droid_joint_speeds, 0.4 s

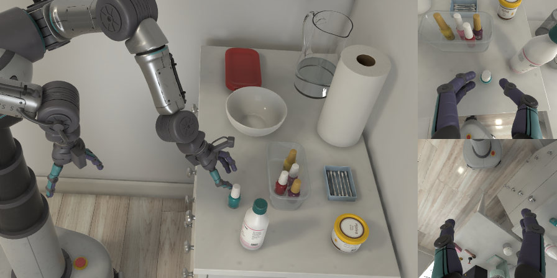R joints 136 -5 49 83 -31 -66 -34, 325 25 193, 0 0 -100, 0 100 0, 83, tips 0 -50 96, 8 49 97, -8 49 97. L joints 126 12 4 91 82 29 27, 461 292 96, 50 41 -76, 63 -78 0, 31, tips 0 21 96, 8 -21 97, -8 -21 97. Torso joints 353. Camera 833 -211 899, -44 50 -74, 70 71 7

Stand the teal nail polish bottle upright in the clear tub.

[0.00, 0.00, 0.00, 0.00, 0.00, 0.00, 0.00, 0.00, 0.000, 0.000, 0.000, 0.000, 0.000, 0.000, 0.000, 0.000, 0.000, -0.30, 0.02, 0.00, -0.26, -0.12, -0.06, 0.10, 0.77, 0.000, -0.010, -0.001, 0.000, 0.012, 0.000, 0.000, 0.013, 0.000, 0.000]
